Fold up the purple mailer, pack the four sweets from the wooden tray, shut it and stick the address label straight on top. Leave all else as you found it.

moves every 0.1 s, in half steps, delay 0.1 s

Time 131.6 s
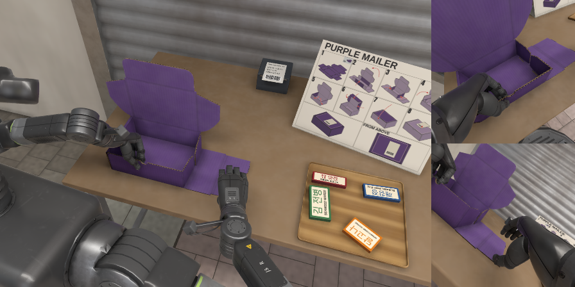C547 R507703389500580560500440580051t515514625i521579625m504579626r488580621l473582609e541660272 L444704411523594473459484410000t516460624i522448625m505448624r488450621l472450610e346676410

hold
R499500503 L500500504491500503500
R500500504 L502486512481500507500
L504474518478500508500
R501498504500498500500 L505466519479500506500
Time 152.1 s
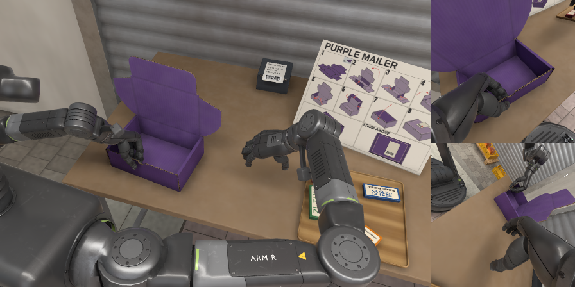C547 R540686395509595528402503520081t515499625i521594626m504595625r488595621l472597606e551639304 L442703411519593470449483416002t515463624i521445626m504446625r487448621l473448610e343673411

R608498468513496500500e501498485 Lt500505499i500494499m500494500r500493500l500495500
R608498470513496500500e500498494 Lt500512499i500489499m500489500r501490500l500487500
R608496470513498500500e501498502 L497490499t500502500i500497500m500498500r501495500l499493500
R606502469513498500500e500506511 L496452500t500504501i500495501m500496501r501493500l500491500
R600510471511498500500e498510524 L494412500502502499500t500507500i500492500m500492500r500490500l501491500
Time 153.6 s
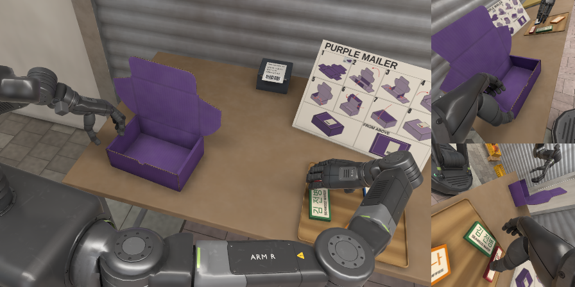C547 R577697385507591542401500517081t515499625i521594626m504595625r488595621l472596606e550643307 L423682419514598485413505451052t515487624i521420625m504420625r488419621l472417609e320658406

L448484520518538496500
L450484521518536496500
L449486519517538494500
L448486520517538494500
L448486520517538494500
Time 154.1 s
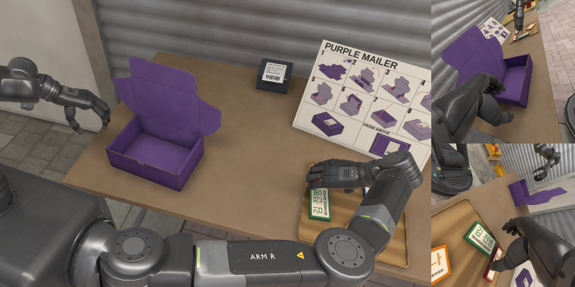C547 R577697385507591542401500517081t515499625i521594626m504595625r488595621l472596606e550643308 L411678425516599494403514483052t515487624i521420625m504420625r488419621l472417609e309654399

L451486518518536496500
L468490512511524496500
hold
hold
hold
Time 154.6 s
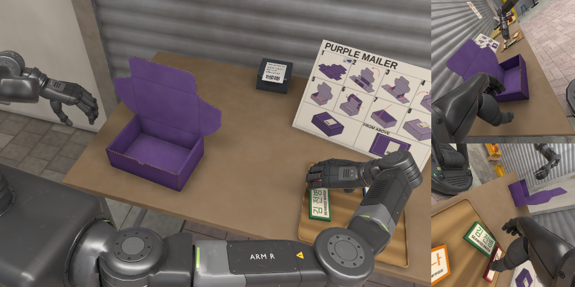C547 R577697385507591542401500517081t515499625i521594626m504595625r488595621l472596606e550643308 L404676428518598499402518501052t515487624i521420625m504420625r488419621l472417609e306653396

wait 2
R497496499
R497496497
hold
L497498499
hold
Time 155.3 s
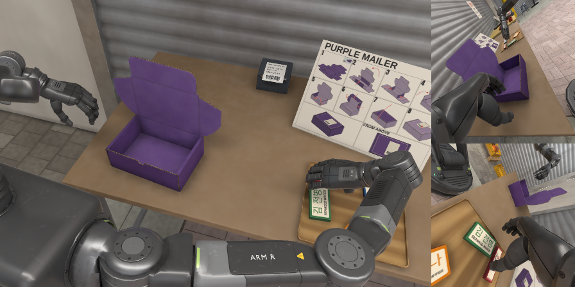C547 R577697385507591542401500517081t515499625i521594626m504595625r488595621l472596606e550643307 L404676428518598499402518501052t515487624i521420625m504420625r488419621l472417609e306653396

hold
R495520498t500503500i500496500m500496500r500496500l500496502
R490544497
R488560496l500498501
R489560498t500499500i500501500m500499500l500499500
R495548498t500506500i500497500m500498500
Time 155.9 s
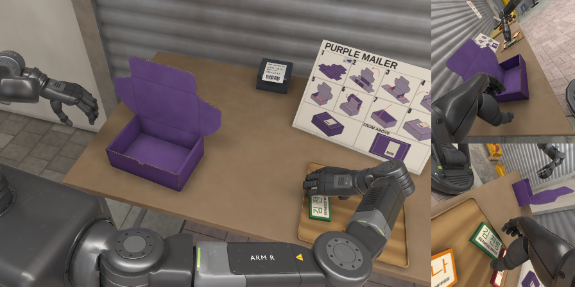C547 R576707385507591542401500517074t515502625i521591626m504591625r488591621l472593608e550646307 L404676428518598499402518501052t515487624i521420625m504420625r488419621l472417609e306653396

R503534497t500499500i500499500m500499500
R507520497t500502500i500499500m500499500
R506514498t500510500i500494500m500497500
Rt500499500i500499500m501500500
Rt500497499i500502500m500501500
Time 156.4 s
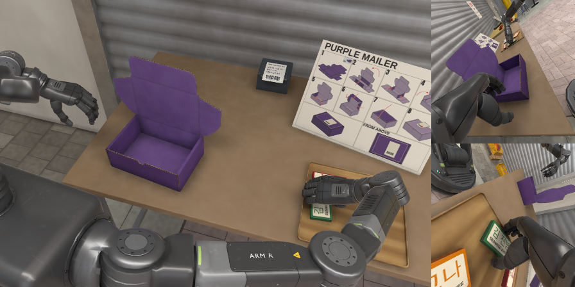C547 R577713384507591542401499517064t515509625i521586626m504588625r488591621l472592608e549649309 L404676428518598499402518501052t515487624i521420625m504420625r488419621l472417609e306653396

Rm500502500
Rt500504500i500494500m500494500r500494500l500490501
Rt500511500i500489500m500488500r500488500l500484501
Rt500512500i500489500m500488500r500488500l500485501
Rt500510500i500489500m500488500r500488500l500494500
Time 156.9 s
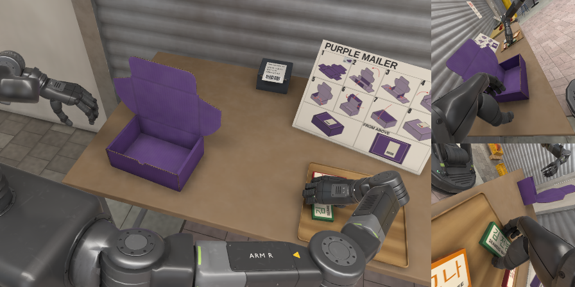C547 R577713384507591542401500517055t515511625i521581626m504580626r488581621l472577609e549649309 L404676428518598499402518501052t515487624i521420625m504420625r488419621l472417609e306653396

Rt500506499i500497499m500499499r500496500l500501500
Rt501523496i500490498m500496498
Rt503539490i500483497m500492497
Rt503541488i500479496m500488497
Rt504542487i500474495m501484497r500499500l500499500
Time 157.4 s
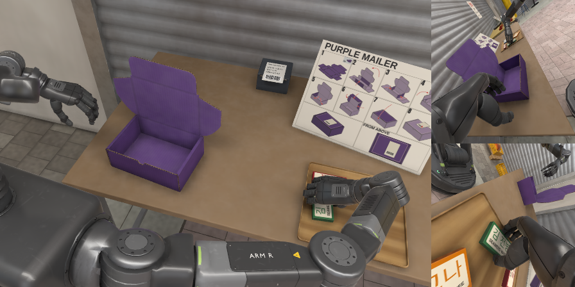C547 R577713384507591542401500517050t515516624i521581625m503579624r488577621l472578609e549649309 L404676428518598499402518501052t515487624i521420625m504420625r488419621l472417609e306653396

Ri499472494r500496500l500496500
hold
Rr500497500
hold
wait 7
R497486499
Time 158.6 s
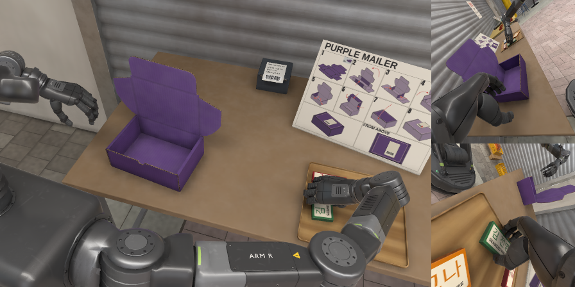C547 R577713384507590542401499517050t515516624i521581626m504579625r488572621l472574609e549649309 L404676428518598499402518501052t515487624i521420625m504420625r488419621l472417609e306653396

R497458499
R500432500e503468484
R500420500
R497434499
R497464499t503539488
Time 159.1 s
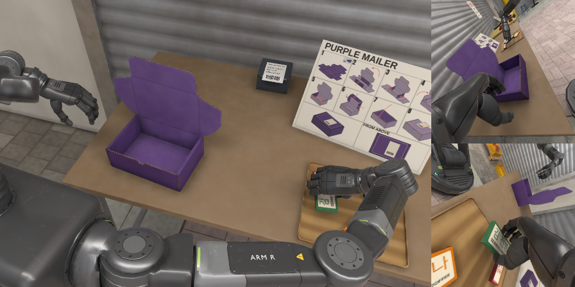C547 R577700384507591542401500517049t515516624i521581626m504579625r488572621l472574609e550643306 L404676428518598499402518501052t515487624i521420625m504420625r488419621l472417609e306653396

hold
hold
hold
R459474509500504500500
R420450519500506500500
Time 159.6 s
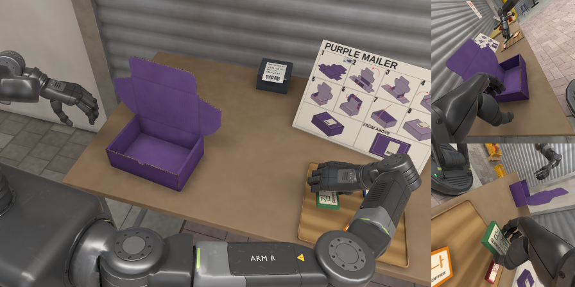C547 R575697385507591541402500518049t515516624i521581626m504579626r488572621l472574609e550643305 L404676428518598499402518501052t515487624i521420625m504420625r488419621l472417609e306653396

R396434524502508499500
R393436523502508499500
R390444526500508500500
R386456527501508502500
R385474530501508502500t504538488i499474494e500490496
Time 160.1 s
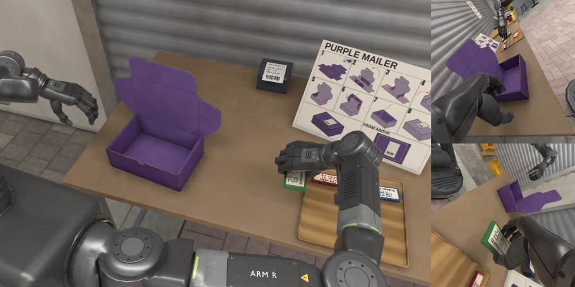C547 R549684391511591541403501525049t515516624i521581626m504579626r488572621l472574609e550639295 L404676428518598499402518501052t515487624i521420625m504420625r488419621l472417609e306653396

R383486529501508502500e501492502
R381492529501508502500e501498515
R381494529501508502500e502500527
R379496530501506502500
R381496529500506500500
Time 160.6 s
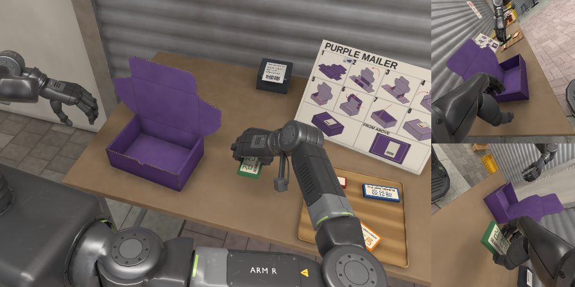C547 R520682399513591540405500531049t516516624i522581625m504579626r488572621l472574609e551638300 L404676428518598499402518501052t515487624i521420625m504420625r488419621l472417609e306653396

R381494529500508500500
R383496529501508502500
R381496529501508502500e494496575
R381498531501508502500e488494588
R384502537501508502500e479496599
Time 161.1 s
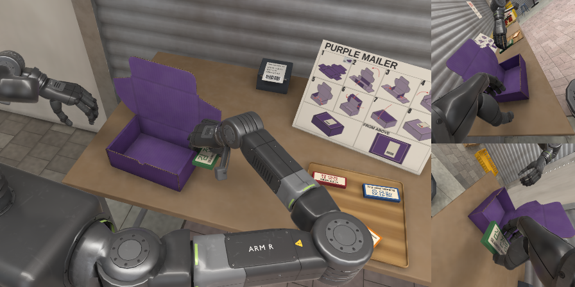C547 R491682407516591539407500538049t516516624i522581625m504579625r488572621l472574609e549637317 L404676428518598499402518501052t515487624i521420625m504420625r488419621l472417609e306653396

R386512542501506502500
R394522548
R401536550
R428562542
R454590530
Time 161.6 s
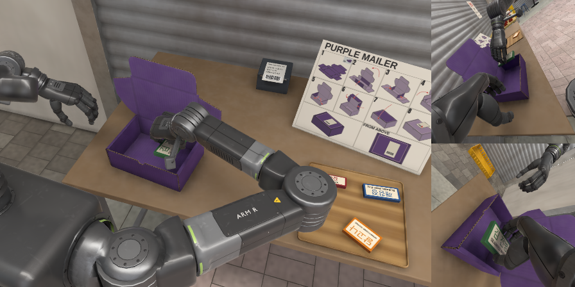C547 R466690418517591539408500540049t516516624i522581625m504579626r488572621l472574609e540642342 L404676428518598499402518501052t515487624i521420625m504420625r488419621l472417609e306653396

R479612518e477558525 L501498497
R493612511e483558511
R502582506e489540504
R504544500
R504518499
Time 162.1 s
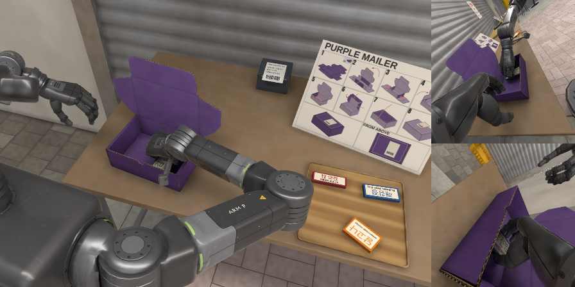C547 R463711422517591539408500540049t516516624i522581625m504579626r488572621l472574609e536653345 L404676428518598499402518501052t515487624i521420625m504420625r488419621l472417609e306653396

R503516497t502529493i498480496m500489497
R501510497t500510499i499493500m500496500
R501506497t500499500i500501500m500501500l500501500
Rt500499500i501501500r500502500l500502500
Rt500499500i501501500m501503500r500503500l500503500
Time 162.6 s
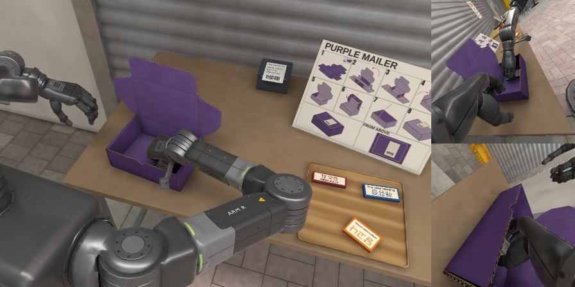C547 R463713422517590539408499540053t516513624i522583626m504579625r488573621l472575609e536654345 L404676428518598499402518501052t515487624i521420625m504420625r488419621l472417609e306653396

Rt500499500i500502500m501504501r500504500l500503500
Rt500495500i500505500m500507501r500507500l500507500
Rt500489499i499509499m500511500r500513500l501510500
Rt499493500i499506500m500510500
Rt499497500i499501500m500503500
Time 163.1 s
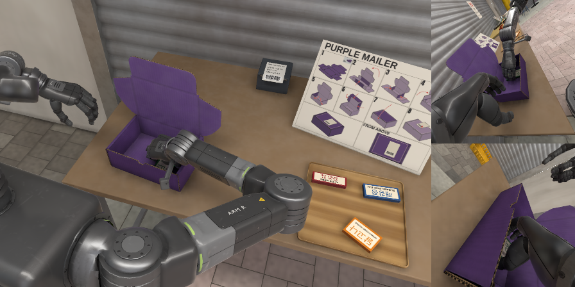C547 R463714422517591539408500540072t516504624i521592625m504591626r488586622l473587609e536655345 L404677428518598499402518501052t515487624i521420625m504420625r488419621l472417609e306653396

Rt499501500i500497500m500497499
Rt500502500i500496500m500496500l500500501
hold
Rl499501500
Rl499502499
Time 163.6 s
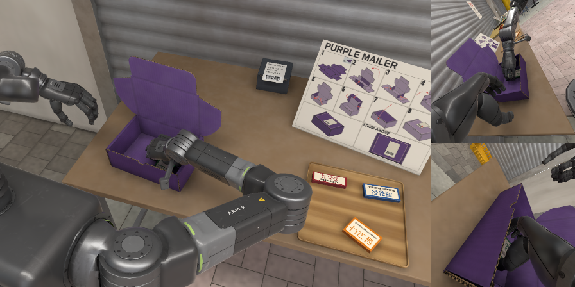C547 R463714422517591539408500540068t515505624i521588625m505588626r488588622l473588610e536654345 L404677428518598499402518501052t515487624i521420625m504420625r488419621l472417609e306653396

hold
R501490497
R502450493
R505406490
R504378488
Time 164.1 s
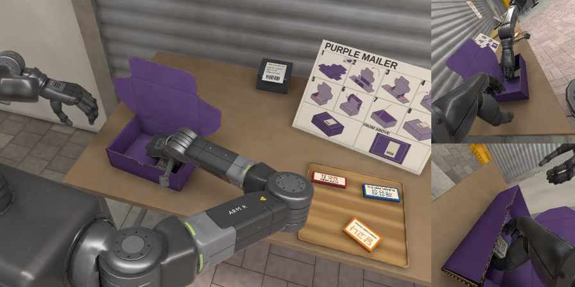C547 R464705421517590539408500540067t515506624i521588626m505588626r488588622l473586610e537650345 L404677428518598499402518501052t515487624i521420625m504420625r488419621l472417609e306653396

R510380486500502500500t500498500i500503500m499502500r500503500l499506498
R531412474499514503500t500494500i500506500m499506500r500506500l499507498
R559446459498528507500l499507498e535472438
R577472450497538510500l499506498e538484420
R582476450498540511500
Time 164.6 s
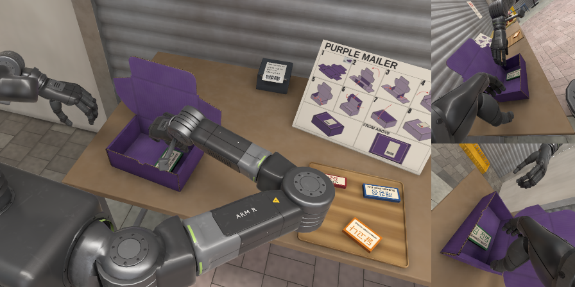C547 R473686414519591536416497554078t515500624i521593626m504594626r488594622l472593608e544641334 L404677428518598499402518501052t515487624i521420625m504420625r488419621l472417609e306653396

R581480455498540511500r500501500l500502499
R584486456497538510500
R585494458497538510500
R585498460497538510500
R585500460497538510500
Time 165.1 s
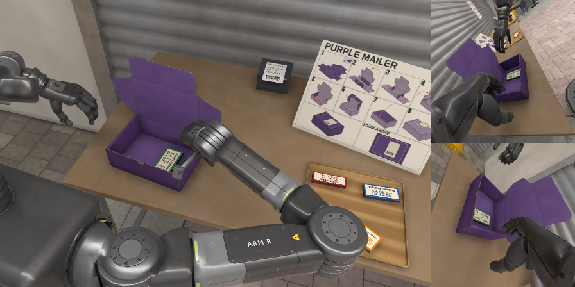C547 R494684403521594527439491579079t515500624i521593626m504594626r488594622l472595607e550640312 L404676428518598499402518501052t515487624i521420625m504420625r488419621l472417609e306653396

R587498464499538509500
R589498463499540509500
R586500462497538510500
R588500461497538510500
R589500463497538510500
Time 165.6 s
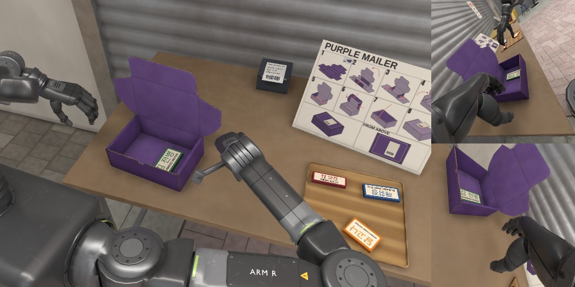C547 R516684393520596519468488594079t515500624i521593626m504594626r488594622l472595607e550638292 L404676428518598499402518501052t515487624i521420625m504420625r488419621l472417609e306653396

R589500463499540509500
R587498464499540509500
R589498463497540510500
R587500464497538510500
R589500463497538510500
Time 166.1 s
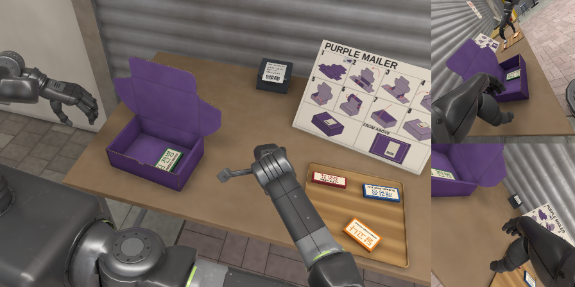C547 R537684384517598511502489599079t515500624i521593626m504594626r488594622l472595607e547635278 L404676428518598499402518501052t515487624i521420625m504420625r488419621l472417609e306653396

R586500462499538509500
R586500462499538509500
R587500464497538510500
R589498463497538510500
R589498463497538510500e496500482
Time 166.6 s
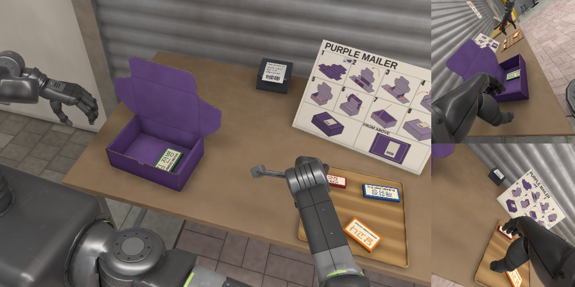C547 R559685374511599505535492593079t515500624i521593626m504594626r488594622l472595607e545633271 L404676428518598499402518501052t515487624i521420625m504420625r488419621l472417609e306653396

R589500463499540509500e495504487
R589500463499540509500
R588500461497538510500
R589498463499538509500
R590504462499534509500
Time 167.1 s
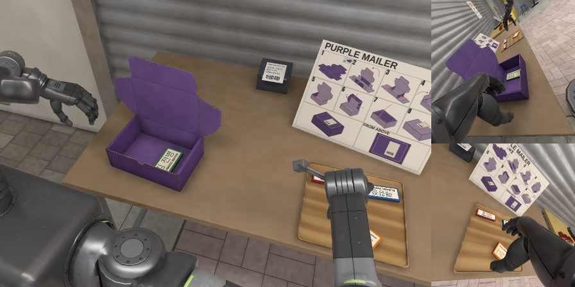C547 R581685365503600501564497577079t515500624i521593626m504594626r488594622l472595607e544634269 L404676428518598499402518501052t515487624i521420625m504420625r488419621l472417609e306653396

R589514465498528507500
R573546477499518503500
R550570492
R525560499
hold
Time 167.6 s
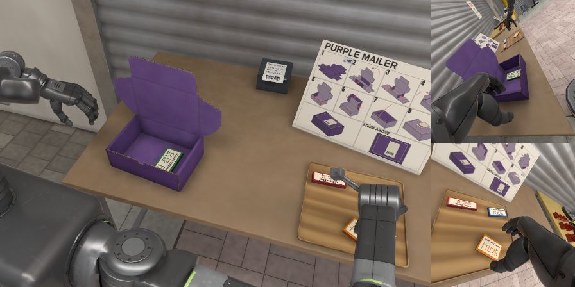C547 R597696360500600500574500567079t515500624i521593626m504594626r488594622l472595607e545635273 L404676428518598499402518501052t515487624i521420625m504420625r488419621l472417609e306653396

hold
R497496499500500500500
hold
hold
hold
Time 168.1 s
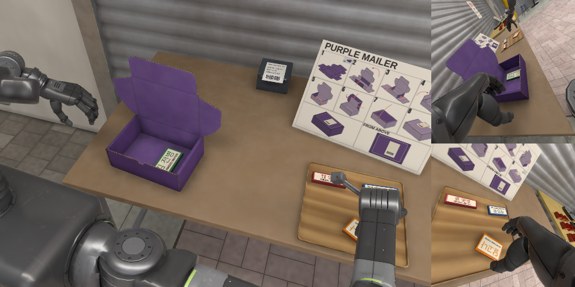C547 R597697360500600500574500567079t515500624i521593626m504594626r488594622l472595607e545635273 L404676428518598499402518501052t515487624i521420625m504420625r488419621l472417609e306653396

hold
hold
R497498503
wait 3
R501522502t500503500i500498500m500498500r500497500l500497501
R503548503t500505501i500499500m501500500
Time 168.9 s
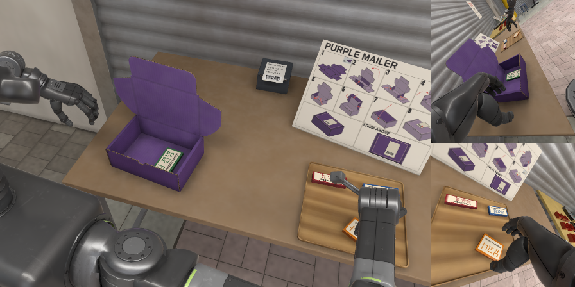C547 R597697360500600500574500567079t515500624i521593626m504594626r488594622l472595607e546635274 L404676428518598499402518501052t515487624i521420625m504420625r488419621l472417609e306653396

R503566503t501513501i500495501m500497500l500498501
R503564503500502500500t500503500i500499500m500500499
R501552502t500507500i500496500m500498500
R498538501t500494499i500501499m500499500
R500520500
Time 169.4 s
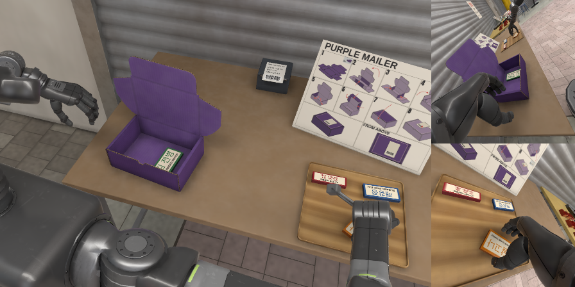C547 R598711361500600500575500567066t515509625i521589626m504592625r488592622l473593608e547637278 L404676428518598499402518501052t515487624i521420625m504420625r488419621l472417609e306653396

hold
hold
Rt500504500i500496500m500497500r500497500l500495501
Rt500510500i500490500m500492500r500492500l500489501
Rt500513500i500487500m500488500r500488500l500486501
